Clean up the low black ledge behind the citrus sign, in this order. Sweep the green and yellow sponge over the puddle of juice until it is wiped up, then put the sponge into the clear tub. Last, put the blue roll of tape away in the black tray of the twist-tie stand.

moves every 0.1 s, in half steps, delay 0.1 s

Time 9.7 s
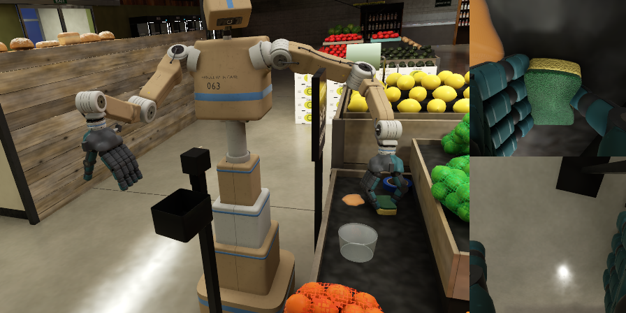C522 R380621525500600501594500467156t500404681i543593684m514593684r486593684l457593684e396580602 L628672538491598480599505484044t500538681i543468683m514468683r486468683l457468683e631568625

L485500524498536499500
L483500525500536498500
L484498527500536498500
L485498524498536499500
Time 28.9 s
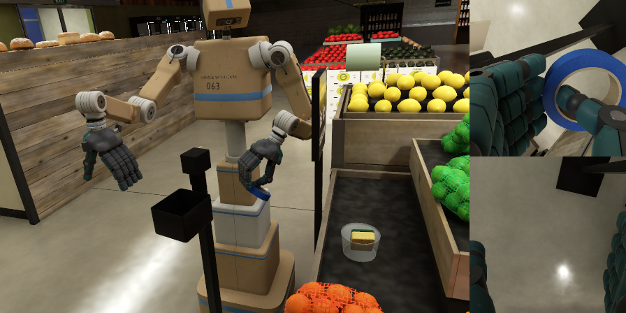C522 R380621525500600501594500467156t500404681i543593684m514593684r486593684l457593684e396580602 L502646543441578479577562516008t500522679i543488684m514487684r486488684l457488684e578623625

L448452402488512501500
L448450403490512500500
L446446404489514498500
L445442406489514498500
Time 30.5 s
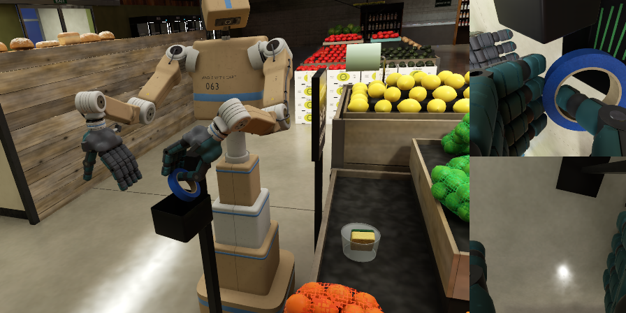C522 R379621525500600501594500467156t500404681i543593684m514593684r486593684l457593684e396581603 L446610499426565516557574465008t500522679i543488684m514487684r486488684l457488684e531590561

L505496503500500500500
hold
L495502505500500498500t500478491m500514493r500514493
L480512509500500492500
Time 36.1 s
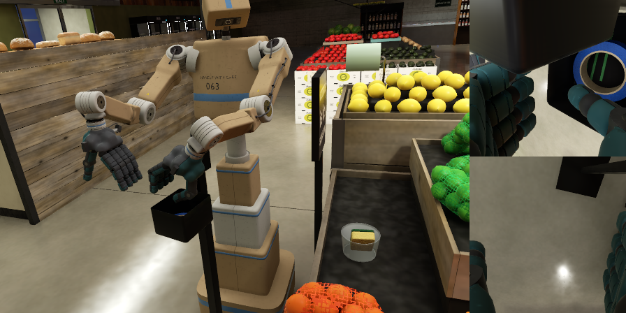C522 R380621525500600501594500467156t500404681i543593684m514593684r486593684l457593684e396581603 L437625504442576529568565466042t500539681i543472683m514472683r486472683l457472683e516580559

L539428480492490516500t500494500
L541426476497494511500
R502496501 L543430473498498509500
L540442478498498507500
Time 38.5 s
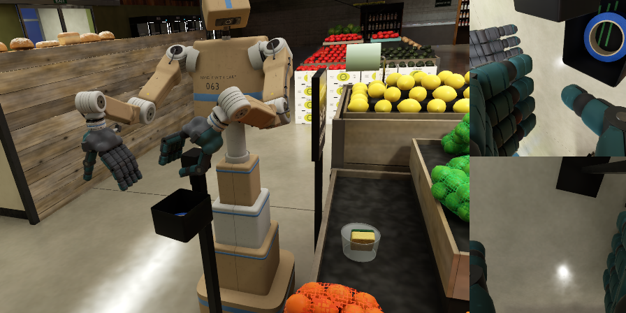C522 R380621525500600501594500467156t500404681i543593684m514593684r486593684l457593684e396581603 L449602495429568517561572466034t500531680i543472683m514472683r486472683l457472683e531583556

done
